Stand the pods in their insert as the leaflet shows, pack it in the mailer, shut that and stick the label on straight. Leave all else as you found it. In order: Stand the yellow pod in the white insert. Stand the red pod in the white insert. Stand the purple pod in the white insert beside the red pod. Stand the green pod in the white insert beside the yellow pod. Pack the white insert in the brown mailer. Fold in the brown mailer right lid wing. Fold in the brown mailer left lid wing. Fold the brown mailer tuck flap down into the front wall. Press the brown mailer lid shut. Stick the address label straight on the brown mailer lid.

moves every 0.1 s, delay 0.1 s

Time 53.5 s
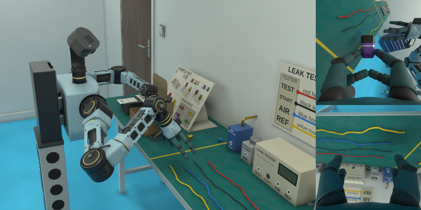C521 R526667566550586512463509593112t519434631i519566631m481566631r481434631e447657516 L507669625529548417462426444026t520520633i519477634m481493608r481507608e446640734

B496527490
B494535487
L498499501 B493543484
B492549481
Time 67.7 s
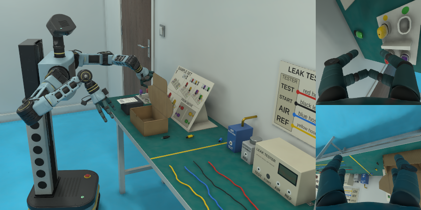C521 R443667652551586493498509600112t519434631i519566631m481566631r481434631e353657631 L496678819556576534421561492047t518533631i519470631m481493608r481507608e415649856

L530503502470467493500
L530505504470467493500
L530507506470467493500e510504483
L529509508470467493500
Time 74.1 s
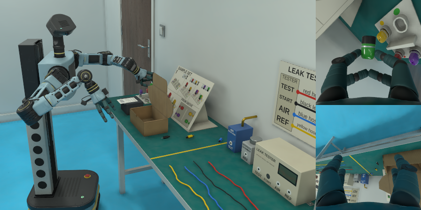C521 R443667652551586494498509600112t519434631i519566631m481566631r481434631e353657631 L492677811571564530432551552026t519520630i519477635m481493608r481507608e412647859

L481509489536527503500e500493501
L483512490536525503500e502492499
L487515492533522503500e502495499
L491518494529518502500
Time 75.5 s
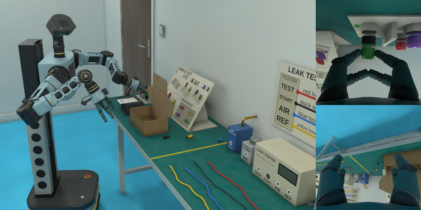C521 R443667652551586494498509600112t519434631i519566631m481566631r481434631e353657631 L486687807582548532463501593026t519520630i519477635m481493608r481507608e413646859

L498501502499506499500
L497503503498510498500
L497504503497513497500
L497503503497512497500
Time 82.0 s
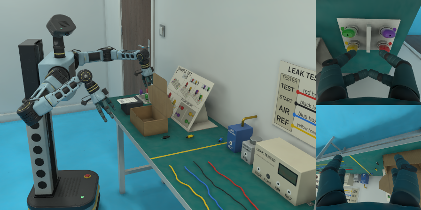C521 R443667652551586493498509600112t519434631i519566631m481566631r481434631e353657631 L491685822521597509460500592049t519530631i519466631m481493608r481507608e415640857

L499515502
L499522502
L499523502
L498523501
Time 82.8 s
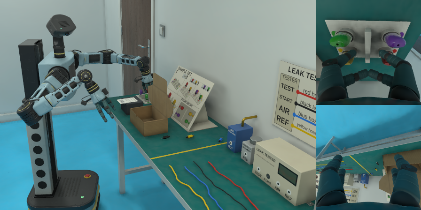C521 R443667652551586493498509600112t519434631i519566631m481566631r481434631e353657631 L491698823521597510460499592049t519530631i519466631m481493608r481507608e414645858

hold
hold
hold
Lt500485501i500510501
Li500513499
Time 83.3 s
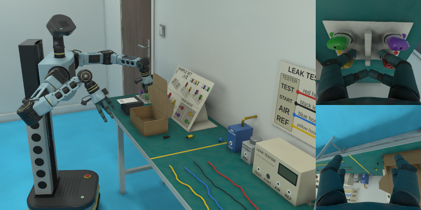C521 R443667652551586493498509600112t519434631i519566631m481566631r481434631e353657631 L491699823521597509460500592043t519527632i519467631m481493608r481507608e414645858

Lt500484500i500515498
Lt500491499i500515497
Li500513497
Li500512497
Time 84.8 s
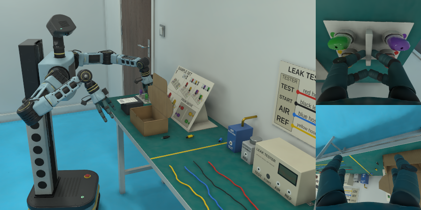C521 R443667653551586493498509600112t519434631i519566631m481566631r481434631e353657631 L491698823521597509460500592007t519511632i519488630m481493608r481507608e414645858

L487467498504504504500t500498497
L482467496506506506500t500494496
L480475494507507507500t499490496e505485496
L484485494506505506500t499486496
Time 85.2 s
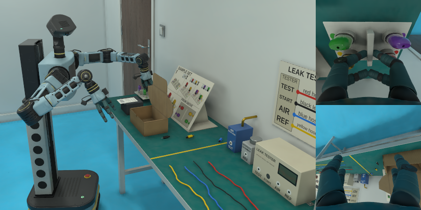C521 R443667653551586493498509600112t519434631i519566631m481566631r481434631e353657631 L487688822517598513464494593007t519515631i519491629m481493608r481507608e414641858

hold
L495497499
hold
hold
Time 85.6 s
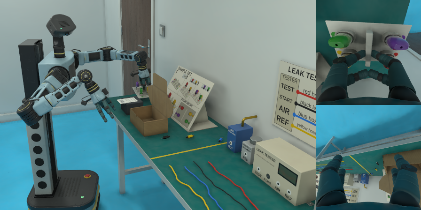C521 R443667652551586493498509600112t519434631i519566631m481566631r481434631e353657631 L484686821514598516468489594007t518511631i519488629m481493608r481507608e415639857

hold
hold
R499497500e500496500 L499496500e501498499
R499492500e500491500 L499492500e501493499
R499486501e500485500 L499486500e501487499
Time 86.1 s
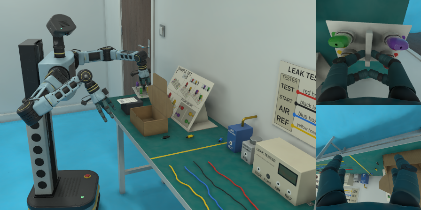C521 R443666652551586494498509600112t519434631i519566631m481566631r481434631e353656631 L484685821514598516468489594007t518511631i519488630m481493608r481507608e415638857

R498480501e500480500 L499480501e501480499
R499475501e501475499 L499474501e501475499
R499469500e503472499 L499469501e501473499
R499466500e504470498 L499465500e501471499
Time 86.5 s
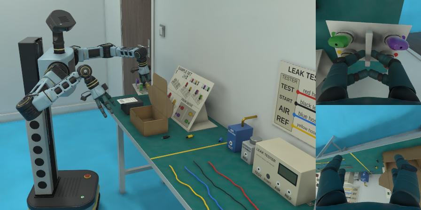C521 R443658653551586493498509600112t519434631i519566631m481566631r481434631e353649631 L484678821514598516468489594007t518511631i519488630m481493608r481507608e415631857

R499469500e503471499 L499468500e501472499
R499472501e501472499 L499471500e501473499
R499473501e501473500 L499473500e501474499
R499472501e501472500 L499472500e501473499
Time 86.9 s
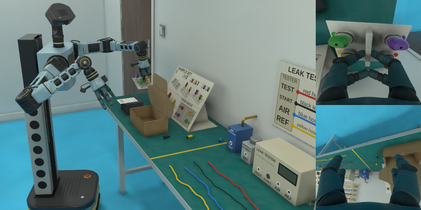C521 R443648653551586494498509600112t519434631i519566631m481566631r481434631e354640631 L484668821514598516468489594007t518511631i519488630m481493608r481507608e415622857

R499471500e500471500 L499471501e501472499
R499469500e501470500 L498469501e501470499
R498469500e501470499 L498469501e500470499
R498473501e501473500 L498473500e501473499
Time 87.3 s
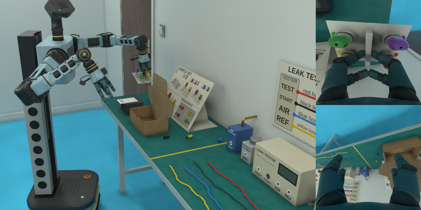C521 R443638652551586494498509600112t519434631i519566631m481566631r481434631e354630631 L484658821514598516468489594007t518511631i519488630m481493608r481507608e415612857

R499474501e500473500 L499473500e501474499
R499473501e500472500 L499473500e501473499
R499470500e501470499 L499470501e501471499
R498472500e501472499 L499472501e501473499
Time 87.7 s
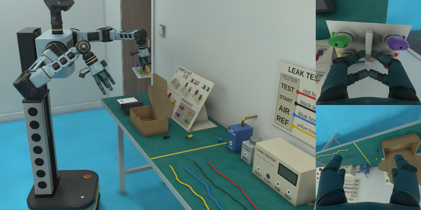C521 R443630653551586493498509600112t519434631i519566631m481566631r481434631e354621631 L484649821514598516468489594007t518511631i519488630m481493608r481507608e415603857

R498474500e501475499 L498474501e501475499
R499477500e501477500 L499476500e501477499
R499476501e501475500 L499475500e501476499
R499475501e501474500 L499474500e501475499
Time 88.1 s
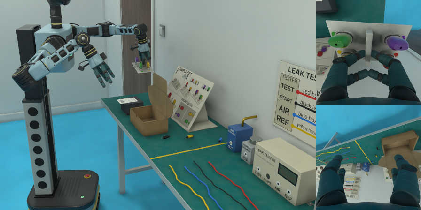C521 R443621652551586494498509600112t519434631i519566631m481566631r481434631e354613631 L484641821514598516468489594007t518511631i519488630m481493608r481507608e415594857

R499474501e501473500 L498473500e501474499
R498473500e501473500 L498472501e501473499
R498474500e500473500 L498473501e501474499
R498477500e499474500 L499477501e501476499
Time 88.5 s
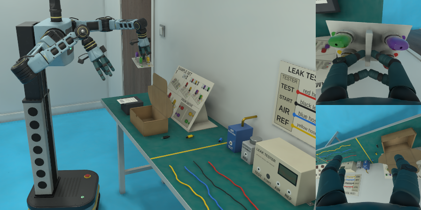C521 R443613652551586493498509600112t519434631i519566631m481566631r481434631e354604631 L484632821514598516468489594007t518511631i519488630m481493608r481507608e415586857

R499483501e498478501 L499483500e501480499
R499490501e498486501 L499490500e501487499
R499495501
hold
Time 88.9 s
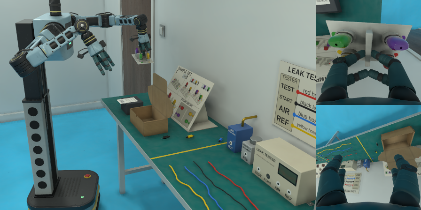C521 R443609653551586494498509600112t519434631i519566631m481566631r481434631e353598631 L484628821514598516468489594007t518511631i519488630m481493608r481507608e415580857

hold
hold
B500495503
B501487507
B502478511
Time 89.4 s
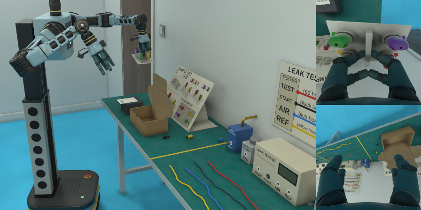C521 R444608653551586494497509600112t519434631i519566631m481566631r481434631e354598629 L484628821514598516467489594007t518511631i519488630m481493608r481507608e414580856

B503469515
B504461520
B505454524
B506448527
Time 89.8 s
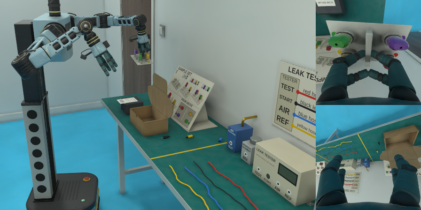C521 R451608643552586496492509599112t519434631i519566631m481566631r481434631e363598615 L482628814513598517463489592007t518511631i519488630m481493608r481507608e411580844

B506442529
B506438531
B507436533
B508435534
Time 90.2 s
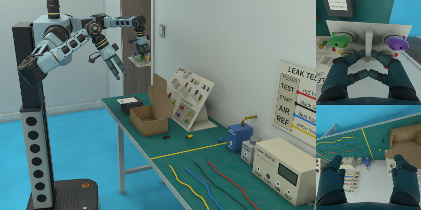C521 R464608629552586500484509598112t519434631i519566631m481566631r481434631e379598592 L481628801511598518455489589007t518511631i519488630m481493608r481507608e407580825

B508434534
B507435533
B507437532
B506441530
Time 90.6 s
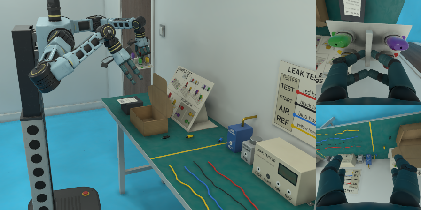C521 R480608613551586506475509596112t519434631i519566631m481566631r481434631e400598569 L481628787509598519447489584007t518511631i519488630m481493608r481507608e405580804

B506445528
B505451525
B504458522
B503466518
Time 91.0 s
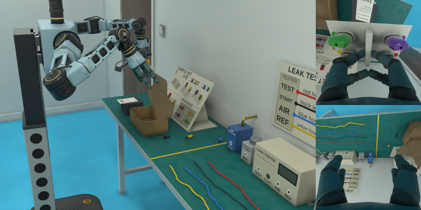C521 R495609602551586510467509594112t519434631i519566631m481566631r481434631e416598553 L481627775508598520441488580007t518511631i519488630m481493608r481507608e404580787

L497499502 B503474514
B502483509
B500492504
hold
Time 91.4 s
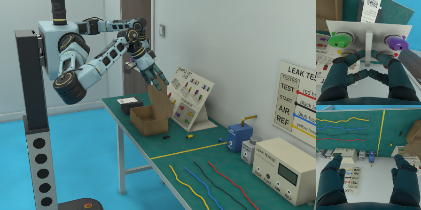C521 R501609598550586512464509593112t519434631i519566631m481566631r481434631e423598547 L482628770507598520438488577007t518511631i519488630m481493608r481507608e404580781

hold
hold
hold
hold
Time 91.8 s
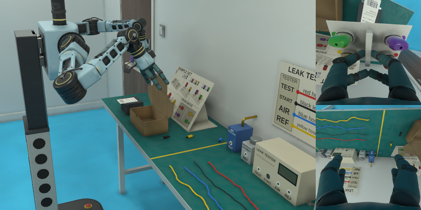C521 R500608599551586511464509593112t519434631i519566631m481566631r481434631e423598547 L481628771507598520438489577007t518511631i519488630m481493608r481507608e404580781

L494504491501504502500
L487510481502509504500
L481519465503515506500
L478527450503518507500
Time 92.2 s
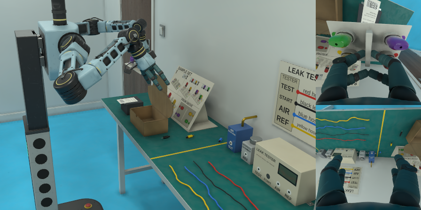C521 R501608598550586511464509593112t519434631i519566631m481566631r481434631e423598547 L480630767506598521443486581007t518511631i519488630m481493608r481507608e404582781

L480534438502519507500
L484538431501517506500
L491540428499514504500
L497541427497510501500e530520474
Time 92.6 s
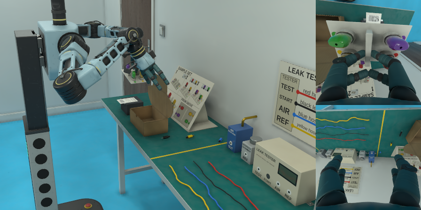C521 R501608598550586511464509593112t519434631i519566631m481566631r481434631e423598547 L473641747504597523462480590007t518511631i519488630m481493608r481507608e410587777

L505542428495506498500e530522470
L512541430494503495500e529522467
L522541434492500492500
L530541440492497489500
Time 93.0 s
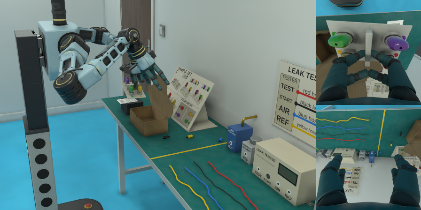C521 R501608598550586511464509593112t519434631i519566631m481566631r481434631e423598547 L476656723507598519468484593007t518511631i519488630m481493608r481507608e420595766

L537539454492495488500
L540534469492494488500
L534525486
L526515497
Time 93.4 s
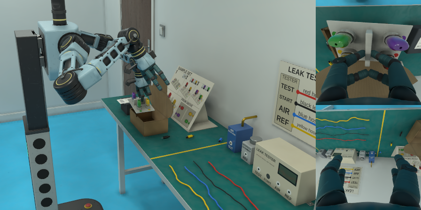C521 R501608598550586511464509593112t519434631i519566631m481566631r481434631e423598547 L488669707517598511462496592007t518511631i519488630m481493608r481507608e426602754

L514507503499499497500
hold
hold
hold
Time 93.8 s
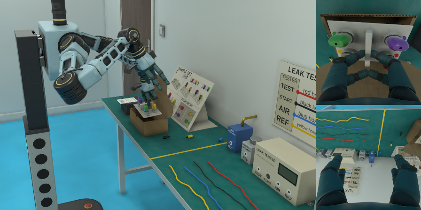C521 R501608598550586511464509593112t519434631i519566631m481566631r481434631e423598547 L493672707520597510461499592007t518511631i519488630m481493608r481507608e426603752

hold
hold
hold
hold
hold
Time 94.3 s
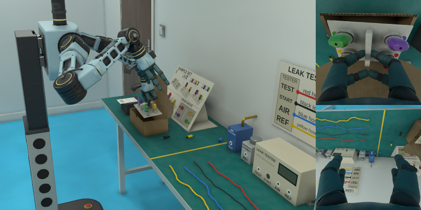C521 R501608598550586511464509593112t519434631i519566631m481566631r481434631e423598547 L493672707521597510461499592007t518511631i519488630m481493608r481507608e426603752

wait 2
L499506502
L500514503
L501524503
L502530503
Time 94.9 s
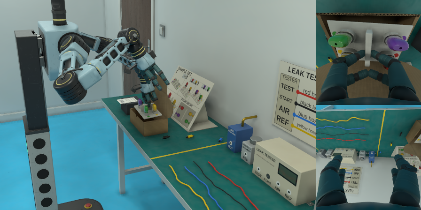C521 R501608598550586511464509593112t519434631i519566631m481566631r481434631e423598547 L494676707520597510461499592007t518511631i519488630m481493608r481507608e426605751

L501535502
L501537502
L501536501
L501533502
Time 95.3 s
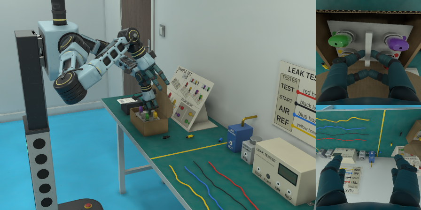C521 R501608598550586511464509593112t519434631i519566631m481566631r481434631e423598547 L495688708520597510461499592007t518511631i519488630m481493608r481507608e426610746

L500526501e500508487
L499518501
L499511501
L499508501
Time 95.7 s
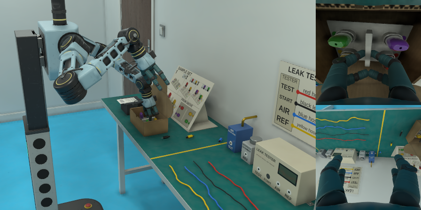C521 R501608598550586511464509593112t519434631i519566631m481566631r481434631e423598547 L495696708520597510461499592007t518511631i519488630m481493608r481507608e426613743

hold
L499502500
hold
hold
